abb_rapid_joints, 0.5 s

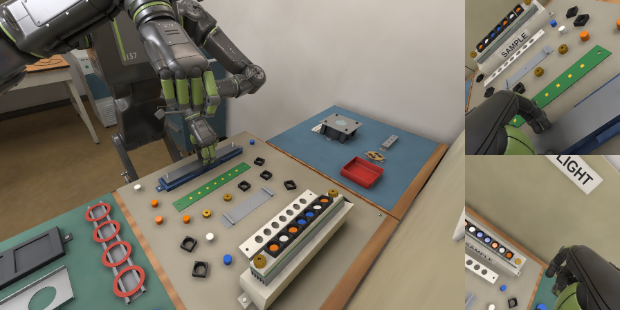R joints 87 29 -63 93 -124 96 -126, 568 -115 347, 0 0 -100, 100 0 0, 28, tips 17 17 107, 16 77 108, 6 43 74, -10 40 66, -22 39 60. L joints 50 25 -92 122 13 -97 92, 350 29 40, -1 2 -100, -100 2 1, 27, tips 15 -26 124, 23 -67 125, 6 -69 125, -10 -43 56, -22 -42 51. Torso joints 467. Base. Camera 870 -289 520, -60 52 -61, 65 76 1
T_ROB_R: MoveAbsJ [87.1,28.9,-63.2,93.4,-124.0,96.0,-125.7], vmax, fine, tool0;
T_ROB_R: g_MoveTo 28.2;
T_ROB_R: Set_thumb [16.6,17.1,106.5];
T_ROB_R: Set_index [16.4,77.2,107.6];
T_ROB_R: Set_middle [6.0,43.4,74.3];
T_ROB_R: Set_ring [-9.7,40.0,66.0];
T_ROB_R: Set_little [-21.6,39.2,59.6];
T_ROB_L: MoveAbsJ [49.9,25.0,-91.8,122.4,12.9,-97.2,92.0], vmax, fine, tool0;
T_ROB_L: g_MoveTo 27.1;
T_ROB_L: Set_thumb [15.2,-26.1,123.7];
T_ROB_L: Set_index [23.4,-67.2,124.5];
T_ROB_L: Set_middle [6.2,-69.2,124.7];
T_ROB_L: Set_ring [-10.0,-43.0,56.0];
T_ROB_L: Set_little [-22.1,-41.8,51.3];
Set_torso [467.1];
Set_base [0.0,0.0,0.0];

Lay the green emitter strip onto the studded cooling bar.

T_ROB_R: MoveAbsJ [86.8,29.0,-63.3,94.5,-124.2,96.2,-124.8], vmax, fine, tool0;
T_ROB_R: g_MoveTo 28.3;
T_ROB_R: Set_thumb [16.5,16.9,106.5];
T_ROB_R: Set_index [16.5,77.3,107.7];
T_ROB_R: Set_middle [6.0,43.4,74.5];
T_ROB_R: Set_ring [-9.8,40.1,65.4];
T_ROB_R: Set_little [-20.5,39.3,59.3];
T_ROB_L: MoveAbsJ [54.4,28.0,-87.7,125.0,19.0,-97.4,89.2], vmax, fine, tool0;
T_ROB_L: g_MoveTo 44.0;
T_ROB_L: Set_thumb [15.0,-17.8,124.5];
T_ROB_L: Set_index [23.3,-76.1,125.2];
T_ROB_L: Set_middle [6.0,-76.1,125.1];
T_ROB_L: Set_ring [-9.9,-41.1,62.7];
T_ROB_L: Set_little [-21.6,-39.9,57.1];
Set_base [0.1,0.1,0.0];
